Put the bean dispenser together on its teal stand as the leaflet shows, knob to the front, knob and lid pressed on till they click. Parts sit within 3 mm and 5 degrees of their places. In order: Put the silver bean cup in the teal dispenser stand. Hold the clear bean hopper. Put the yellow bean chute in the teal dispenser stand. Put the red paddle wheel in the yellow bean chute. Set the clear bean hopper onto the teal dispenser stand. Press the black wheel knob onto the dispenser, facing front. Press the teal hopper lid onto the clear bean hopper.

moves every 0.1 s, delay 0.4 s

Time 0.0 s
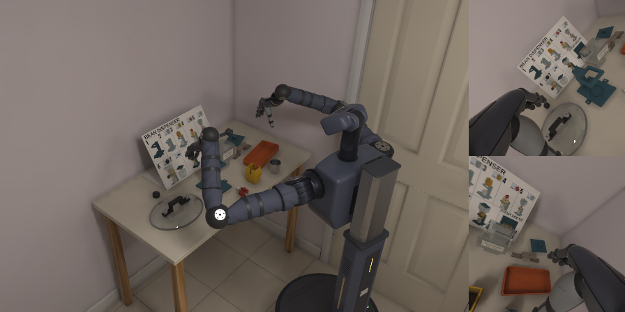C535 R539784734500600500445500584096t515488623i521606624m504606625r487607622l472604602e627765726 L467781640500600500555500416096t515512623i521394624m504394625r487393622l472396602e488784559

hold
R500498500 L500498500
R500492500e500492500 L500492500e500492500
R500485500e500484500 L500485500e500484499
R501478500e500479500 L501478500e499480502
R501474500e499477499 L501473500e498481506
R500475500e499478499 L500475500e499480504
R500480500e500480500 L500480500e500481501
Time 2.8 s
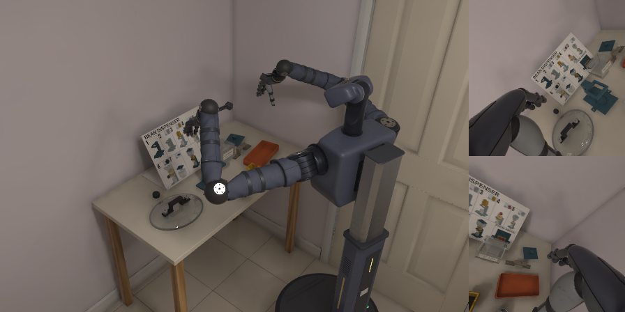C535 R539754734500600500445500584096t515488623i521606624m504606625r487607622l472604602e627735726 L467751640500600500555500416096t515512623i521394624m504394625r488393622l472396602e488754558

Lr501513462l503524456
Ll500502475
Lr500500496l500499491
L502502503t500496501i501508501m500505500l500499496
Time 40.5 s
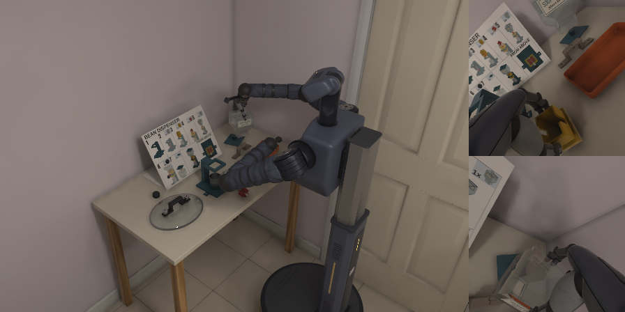C535 R510805787519598508459501591085t515496624i524595625m506596625r490543556l478542551e592757756 L526840709500600500576500435053t515488624i524420625m507421625r490460564l479461558e497796627

hold
L500498500r500499497l500499498
L500488500500501501500e496493503
L499477499500503501500e492488503
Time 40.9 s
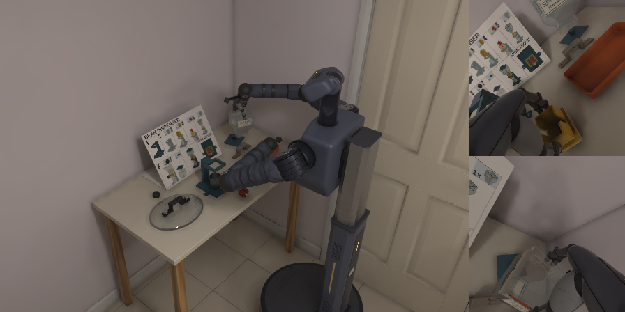C535 R510805787519598508459501591085t515496624i524595625m506596625r490543556l478542551e592757756 L526840709500600500576500435052t515488624i524421625m506421625r490460560l479461554e497796627

L497471497500509500500t501472495r499499499l500499499e487484497
L496470494500515499500e482482490
L494471493500518500500
L493473492500518500500r500499499l500499499
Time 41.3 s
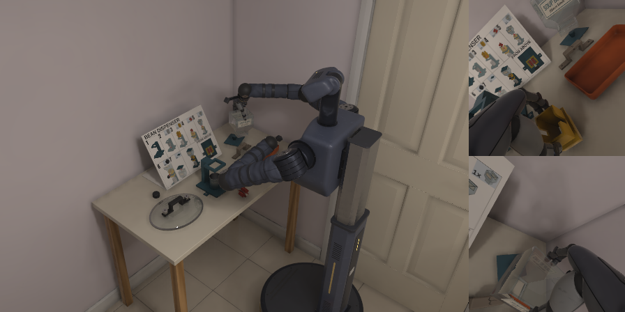C535 R510805787519598508459501591085t515496624i524595625m506596625r490543556l478542551e592757756 L526835709499600500574501433052t515488624i524421625m506421625r491459557l479460552e496793628

L492474491500518500500
L492475491500519500500
L491475490500519500500
L489476490500519499500
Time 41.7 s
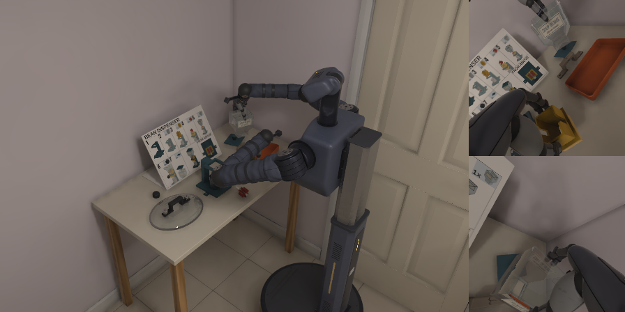C535 R510805787519598508459501591085t515496624i524595625m506596625r490543556l478542551e592757756 L523823707500600500556500417052t515488624i524421625m506421625r490459557l478459552e488786622

L487478490500519499500
L485478491500518500500
L483480492500518500500e489480479
L481482492500519500500
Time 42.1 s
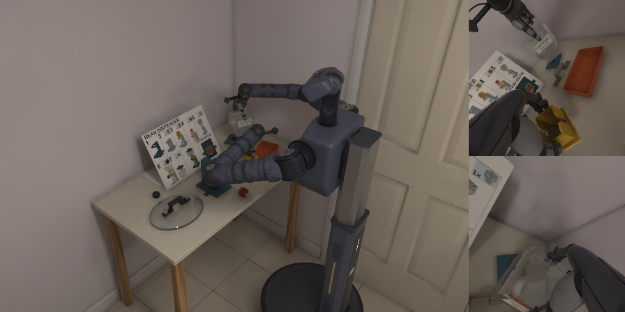C535 R510805787519598508459501591085t515496624i524595625m506596625r490543556l478542551e592757756 L520813703499600500534500406052t515488624i524421625m506421625r490458556l478458551e482780616

L478484493500519499500
L476487494500518499500
L475489496500518500500
L474491496500519500500
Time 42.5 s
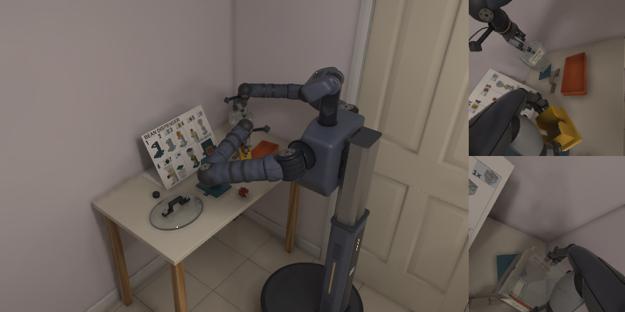C535 R510804787519598508459501591085t515496624i524595625m506596625r490543556l478542551e592757756 L512804699499600500503500400052t515488624i524421625m506421625r490458556l478458551e476770604

L473493497500519500500
L473494497500518500500
L473495498500518500500
L473495498500519500500
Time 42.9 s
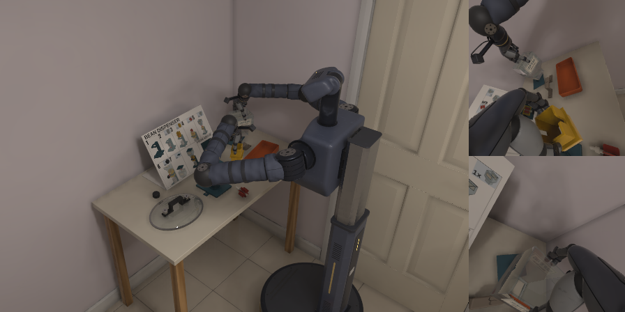C535 R510805787519598508459501591085t515496624i524595625m506596625r490543556l478542551e592757756 L502799697500600500476500403052t515488624i524421625m506421625r490458556l478458551e475766598

L471497498500519500500
L471499498500517501500
L475506498500511501500
L481510498500505500500
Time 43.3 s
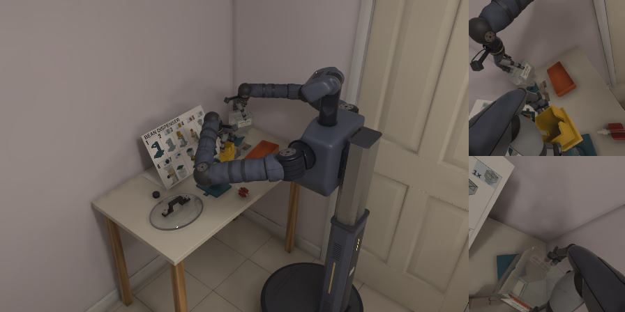C535 R510805787519598508459501591085t515496624i524595625m506596625r490543556l478542551e592757756 L490797696501600500450500413052t515488624i524421625m506421625r490458556l478458551e474766599

L490508499
L497503499
L500500499500500501500
hold
